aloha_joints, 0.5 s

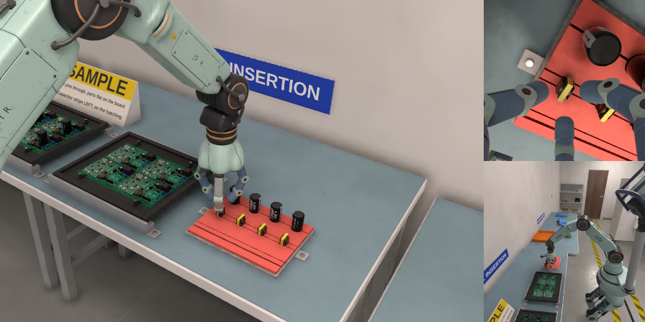R joints 7 36 91 1 45 82, 532 -72 55, 1 0 -100, 0 -100 0, 31, tips 0 -24 146, 20 12 146, -20 12 146. Torso joints 274. Base. Camera -161 -539 682, 72 44 -54, 54 -84 4
[0.130, 0.631, 1.582, 0.023, 0.781, 1.429, 0.22, 0.000, -0.024, 0.146, 0.020, 0.012, 0.146, -0.020, 0.012, 0.146, 0.274, 0.000, 0.000, 0.000]

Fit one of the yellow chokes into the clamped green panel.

[0.130, 0.666, 1.582, 0.023, 0.748, 1.427, 0.22, 0.000, -0.024, 0.146, 0.020, 0.011, 0.146, -0.021, 0.012, 0.146, 0.274, 0.000, 0.000, 0.000]
